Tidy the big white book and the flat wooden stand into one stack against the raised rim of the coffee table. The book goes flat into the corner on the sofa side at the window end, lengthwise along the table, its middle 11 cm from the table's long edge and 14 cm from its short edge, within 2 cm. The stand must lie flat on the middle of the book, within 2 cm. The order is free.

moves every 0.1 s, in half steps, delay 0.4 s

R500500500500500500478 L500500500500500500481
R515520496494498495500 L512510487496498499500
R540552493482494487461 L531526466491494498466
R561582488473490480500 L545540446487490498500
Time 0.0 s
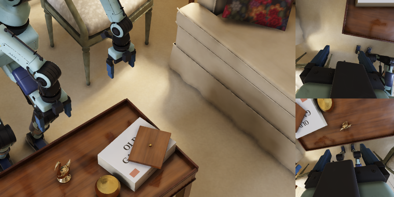C549 R441833513500600500422500437094e380744544 L495858600500600500422500437094e457740624

R572594487468488476478 L552546437485490496481
R575594486466488475500 L554546435484490495500
R577594488466488475481 L555546436484490495481
R576592489466488475500 L555546436484488495500
R574588488466488475492 L556546435484488495483
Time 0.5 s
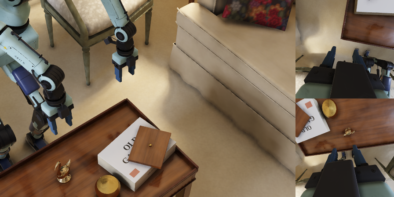C549 R449844511510599487425499434028e385748546 L502863592501600494425497434036e461746621

R567584490468488476500 L555546436484488495500
R562580491473488480500 L553546440484490495500
R556578492476490482500 L548548446485490496500
R550576493479492484500 L542548451488492496500
R548576493481494486500 L538546456490494497500
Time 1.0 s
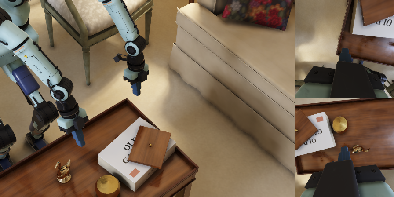C549 R465864509528590466431495428000e398762555 L514873578505598482431491428000e468761617

R545574494481494486500 L533546460492496497500
R535558496484494488500 L526536469494496498500
R521534498
L506506495
R503502500
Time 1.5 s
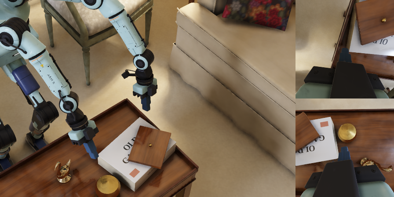C549 R476881507540580455434491425000e407783565 L523884567508596474435486426000e472777614

hold
hold
R502512501 L500512497
R506528502 L501528496
R508542503 L499542494
R508546503 L498546493
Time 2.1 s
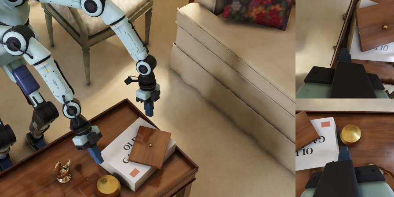C549 R478885507544576452435490425000e408790568 L525886565509596473435485425000e472781613

R508538509 L493536490
R510522513 L488522486
R514508515 L488508483
R515502516 L488502483
R514500515 L490500487
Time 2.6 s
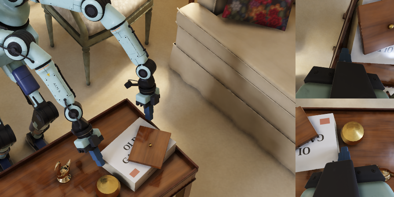C549 R480892507544576452435490425000e408798568 L525893564509596473435485425000e472788611

hold
hold
hold
hold
Re499500502
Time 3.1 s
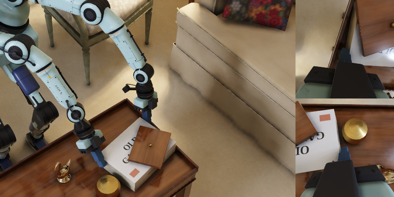C549 R481893509543576452435489425000e407800568 L523895563510596474435486425000e471788610

hold
Re498498489
hold
Re496496482
hold
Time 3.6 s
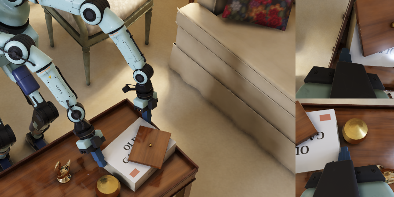C549 R481893509543576452435489425000e407800568 L523895563511596474435487425000e471788609

Re494496481
Re494498478
Re491496476
Re493502472
Re490502470
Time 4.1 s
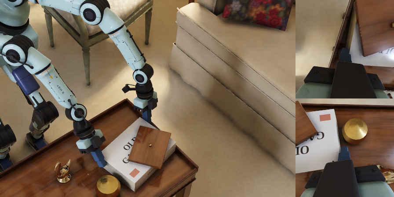C549 R481893509543576451435488425000e407799564 L523895563511596474435487425000e471788609

Re488506463
R512502517e483506462
R506500529502502497500e494496481 L481500498498502503500
R497500548502504497500 L473500512498506503500
R484502568502508497500 L462502531496510505500
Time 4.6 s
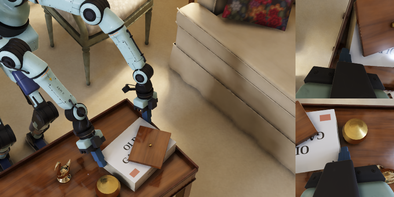C549 R481893509543576451435488425000e404798557 L523895563511596474435487425000e471788609

R472502581504510498500 L456502542496514505500
R468502589504510498500 L454502548498516506500
R467502590504512498500 L454502551498518506500
R469502592503512500500 L455502554500518507500
R470502590503512500500 L456502555500516507500
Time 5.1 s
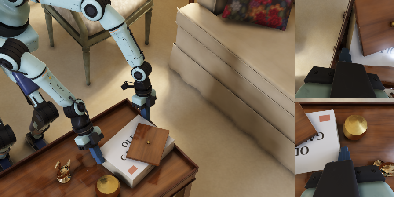C549 R477893515541576449432489428000e405793558 L521895568511596473432487428000e473784614

R472502591501512498500 L456502555501514506500
R474502591502512497500 L455502554
R475502586502510497500 L458502546
R480502580 L464504528
R489502562 L472504511
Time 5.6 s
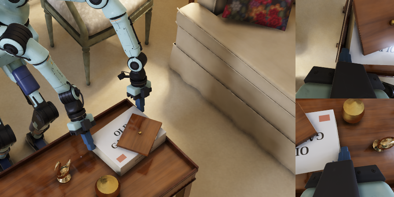C549 R467893531536576446426489434000e407785566 L515894580508596472425487435000e475778624

hold
L478504489498504509500
R511502526
hold
L480504490
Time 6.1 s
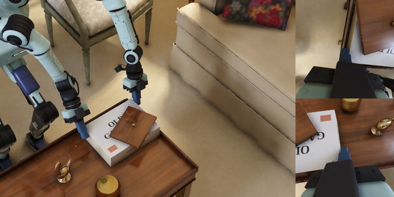C549 R461893541534575444423489438000e408782572 L512894588508596472424488436000e475775629

R503502520 L491502498
R493500512 L504496508
R487484508 L507468510
R486460499 L509432512499500504510
R490434493 L505406494502500501509
R494422495500500500511 L500404473504500501523
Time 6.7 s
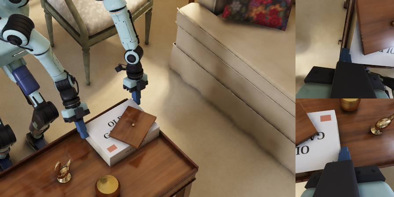C549 R461893542534575444422489438000e408782572 L512894587507596472423487437000e475776630

R488420499503500502500 L501432438508500499500
R477422498508500506533 L501466408513500500539
R458426496516502509500e461410478 L502492384516502499500
R441432496522502514527 L502502374518502499525
R428436496527502518500 L502504374520502497500
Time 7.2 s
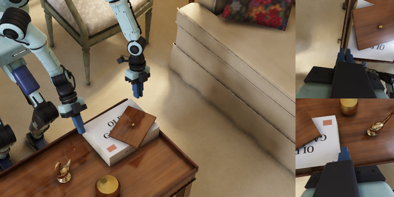C549 R459882542535576445423490437011e405769570 L513879586505596473423486437033e472764628

R422438497528502519527 L502506374520502497510
R421438496530502517500 L502514381517502498500
R422440497530502517500 L502526394512500497500
R441456498522502514500 L501526428507500498500
R467476500 L500516463
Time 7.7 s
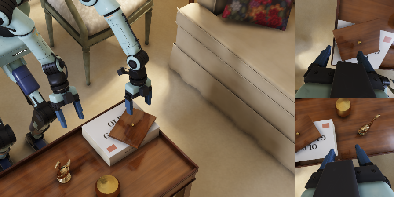C549 R448867541528585456423492436081e394749563 L514877562505599485423495437094e466772604

hold
R497498500502500501500
hold
hold
L495482506
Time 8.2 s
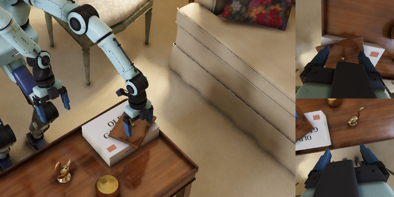C549 R436857541519594470423495436094e383740554 L514881544506600493422500437094e462787593

L491470516
L485486526
L480516533
L484526525
hold
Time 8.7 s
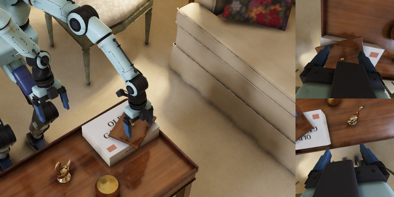C549 R435857541519594471423495436094e383740554 L514880545506599492422500437094e462783594

hold
hold
hold
L500520503
L500538503
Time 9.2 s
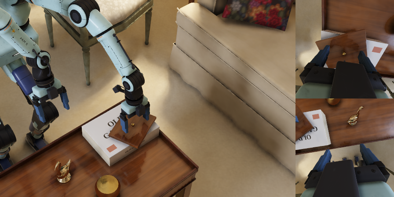C549 R435857541519594471423495436094e383740554 L511881550507599492422500437094e462779595

L498546503
L497536500499502502500
L484522501499512502500
R501502498 L469524502502526501500
L455524504502536501500
L446524505502540501500
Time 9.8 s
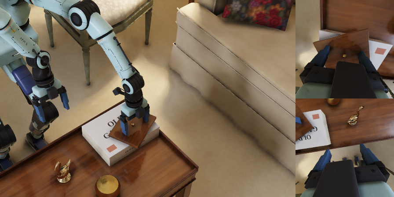C549 R435857541519594471423495436094e383740554 L511886550506599492422500437094e463783595

L444524508502540501500
L444524508503540502500
L443524510503540502500
L447524508503538502500
L458524509502528501500
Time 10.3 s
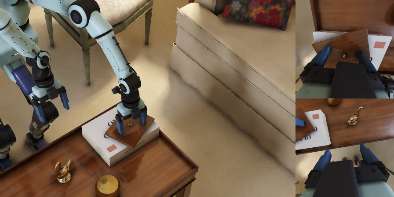C549 R435857541519594471423495436094e383740554 L506886549505599490412500453094e463778596

hold
hold
hold
hold
L491506506
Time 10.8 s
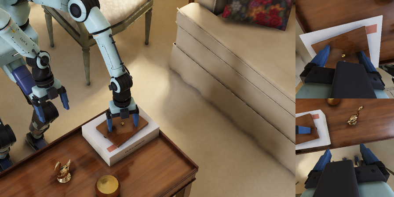C549 R435857541519594471423495436094e383740554 L497886550503599489403500476094e463774597

L491488506
L492454504
L498422499
L498430499
hold
hold
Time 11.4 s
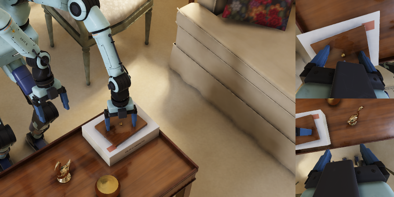C549 R435857541519594471423495436094e383740554 L496885551502599490403500478094e462772597

L500498500
hold
L504500498
L520506480492488497500
L539512462483476492500
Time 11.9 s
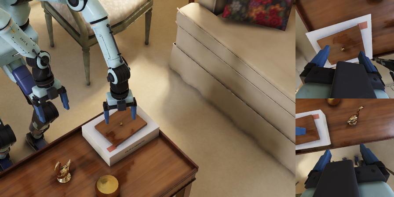C549 R435857541519594471423495436094e383740554 L496875551502599490403500478094e461765599

L552516447476468489500
L556518442474464488500
L555524444472464487500
L555528444474464485500
L552540447474464485500
